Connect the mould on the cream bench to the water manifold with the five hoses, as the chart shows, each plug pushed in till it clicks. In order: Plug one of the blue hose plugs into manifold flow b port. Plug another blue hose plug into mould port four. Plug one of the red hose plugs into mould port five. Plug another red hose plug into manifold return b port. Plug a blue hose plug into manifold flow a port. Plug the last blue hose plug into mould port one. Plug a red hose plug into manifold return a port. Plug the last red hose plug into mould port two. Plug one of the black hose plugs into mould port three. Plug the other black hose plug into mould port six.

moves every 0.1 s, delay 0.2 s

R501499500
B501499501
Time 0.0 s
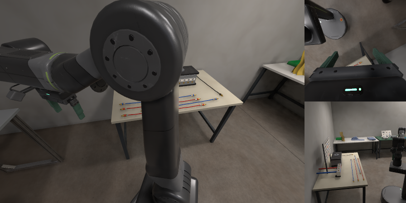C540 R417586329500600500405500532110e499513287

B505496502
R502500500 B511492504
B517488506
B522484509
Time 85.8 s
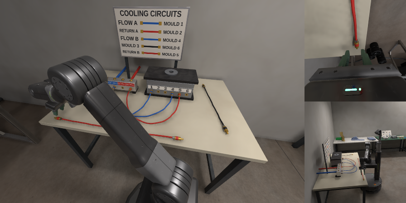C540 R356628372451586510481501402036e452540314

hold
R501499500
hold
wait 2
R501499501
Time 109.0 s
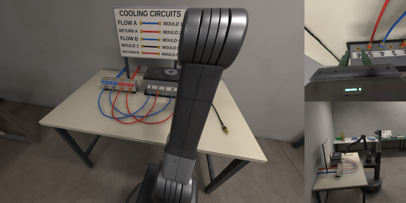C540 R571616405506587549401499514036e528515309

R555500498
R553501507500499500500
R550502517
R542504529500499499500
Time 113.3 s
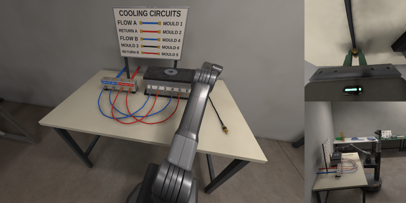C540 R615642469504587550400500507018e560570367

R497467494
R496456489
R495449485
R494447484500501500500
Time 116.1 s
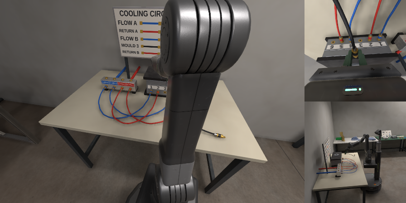C540 R526604409509586550401501517018e515512299

R492545507
R497538511
R501528512
R502518509500501500500
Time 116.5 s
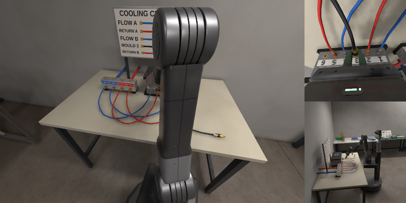C540 R521625411509587549402500518018e513516314

R502509505
hold
hold
hold
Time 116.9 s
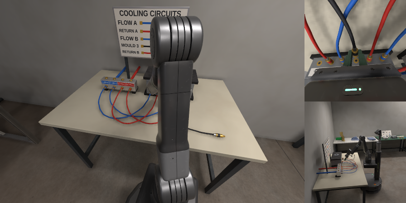C540 R522632415510587549402500519018e512518320

R500499499
R500499500
R501499503
R502499507
R502499510
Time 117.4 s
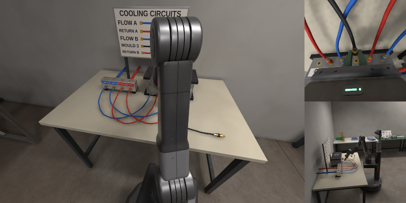C540 R522632415510587549402500519018e512518320

R503498512
R503498511
R502499510
R502499508
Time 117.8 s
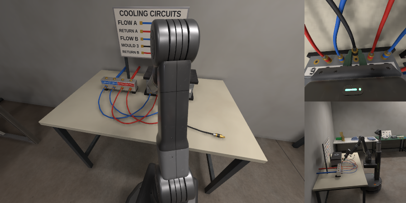C540 R523632420510587549402500519018e512520323

R502499507
R502499508
R502499509
R502498509
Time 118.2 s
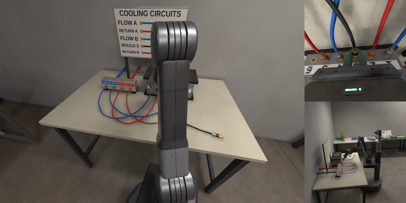C540 R524632424510587549402500519018e512521326

R502498510
R502499510
R502499512501500500500
R502499511
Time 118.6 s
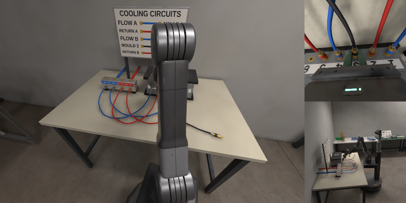C540 R524632427510587548402501519018e512522329

hold
R501499504
R501499501
R500498499
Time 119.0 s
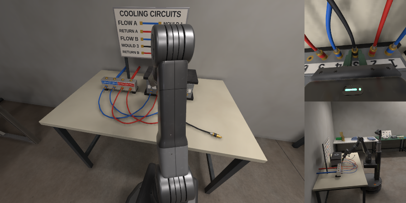C540 R524632428510588547402501519018e512522329

R500498498
hold
R500498498
hold
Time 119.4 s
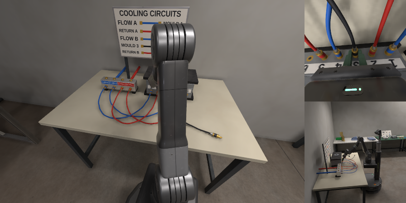C540 R524632427510587548402500519018e512522328

hold
R500498498500500500518
hold
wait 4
R500495496500501500500
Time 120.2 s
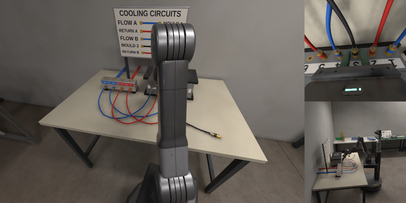C540 R524632427510587548402500519036e512522328

R499485490
R499476483501505500500
R501470477501511500500
R505473474500515501500
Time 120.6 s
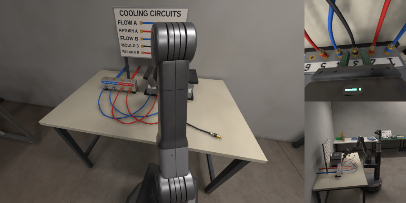C540 R524628424511587548402500521036e512519322

R512480472500518501500
R517489472500519500500
R521496473500518500500
R523500474500518500500
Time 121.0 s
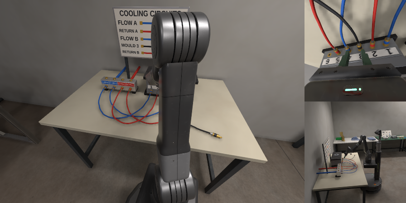C540 R527618413521587545410499543036e513515310

R524501474500519500500
R523501473500519500500
R523502473499518500500
R524502473500518499500
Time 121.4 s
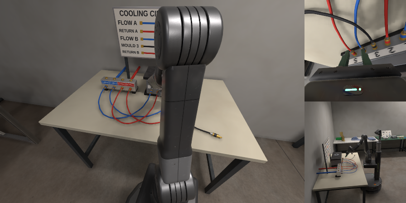C540 R537618402532587538425499566036e515514305

R524502473500519499500
R523502473500519500500
R522501474500518500500
R523501473500518500500
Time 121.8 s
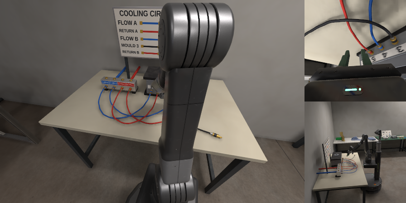C540 R547619391542587528445500584036e516513302

R523501473500519500500
R523502473499519500500
R522502473499518500500
R521502473500518500500
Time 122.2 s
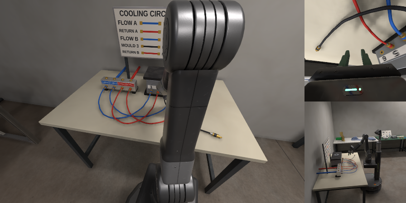C540 R556619380547587516470499596036e518512299

R522502472500519499500
R522502473500519499500
R521503473500518500500
R521504473500518500500
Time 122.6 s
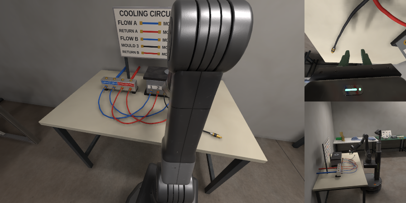C540 R566621368550587502498499600036e519512298

R521506473499518500500
R520508474499518500500
R519509474500518499500
R519510475500516499500
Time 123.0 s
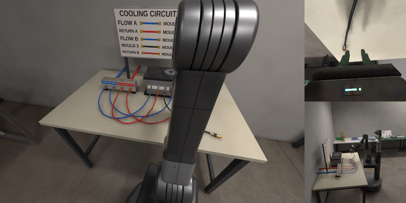C540 R575623356548587488524500597036e522512299

R519511476500513500500
R516510480500508500500
R512508485500504500500
R506504491
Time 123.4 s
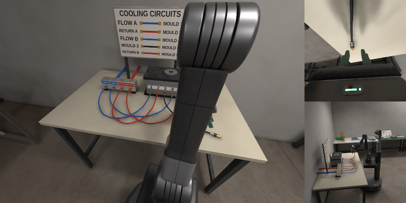C540 R583628346544587478545499589036e525513302

R502502497
R500500499
hold
hold
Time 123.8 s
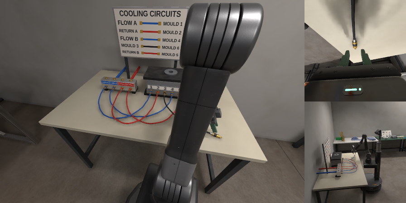C540 R585629343544587477547499589036e526513302

R504509498499501500500
R508519496499502500500
R509524495
R507523495500501500500
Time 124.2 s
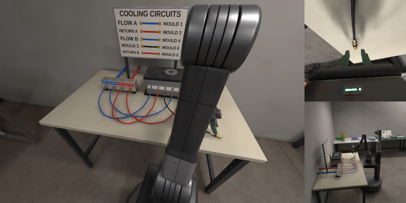C540 R587633342544587476548500588036e528514306

R505519497
R503513498
R501506499
hold
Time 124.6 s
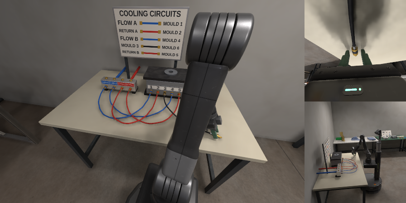C540 R589642341543587475549501587036e532517313

hold
R500500500500500500464
hold
hold
R499499499
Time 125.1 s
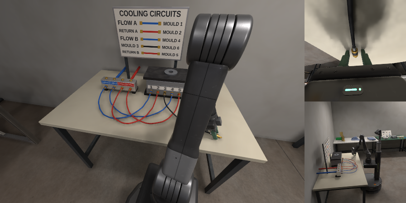C540 R590642341543587475549501587025e533517313

hold
hold
R500498500
R499488502500498499500
R498477505500495499500
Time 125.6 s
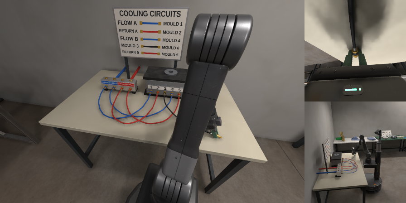C540 R589642341543587475549501587017e532517313

R496472509500490500500
R495473514500485500500
R493477516500482500500
R493481518500480500500
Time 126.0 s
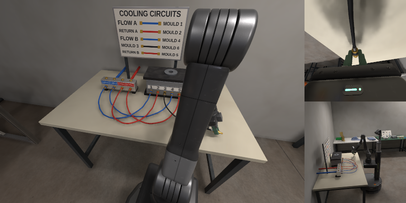C540 R588633344546586480539500592017e527514304

R492484520500480500500
R491487522500481500500
R490492524500481500500
R489495524500480500500
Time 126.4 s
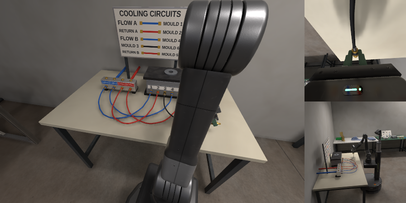C540 R585625352550586494511501599017e523512297

R488497524500480501500
R488498524500481501500
R489499525501481500500
R488500525501481500500
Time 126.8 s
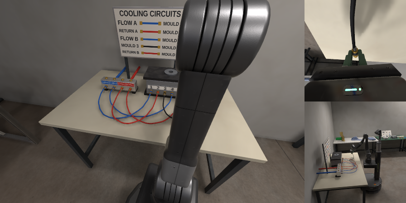C540 R581623363550586508482501598017e522512296

R488500524500480500500
R488500525500480500500
R488500525500481500500
R487499524500481501500
